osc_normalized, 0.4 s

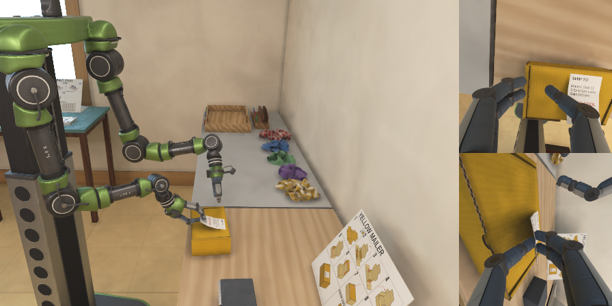R 512 75 939, 86 24 -44, 42 13 90, 0, tips 0 -8 145, 12 6 146, -12 5 146. L 559 207 969, 8 4 -100, 28 -96 -2, 29, tips 0 24 145, 12 -23 146, -12 -23 147. Base. Camera 794 -1104 1739, -13 91 -39, 99 16 3

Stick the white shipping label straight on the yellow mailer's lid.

[-0.001, 0.002, 0.002, 0.000, 0.000, 0.000, 1.00, 0.000, 0.000, 0.000, 0.000, 0.000, 0.000, 0.000, 0.000, 0.000, 0.126, -0.434, -0.052, 0.000, 0.000, 0.000, 0.53, 0.000, 0.000, 0.000, 0.000, 0.000, 0.000, 0.000, 0.000, 0.000, 0.000, 0.000, 0.000]
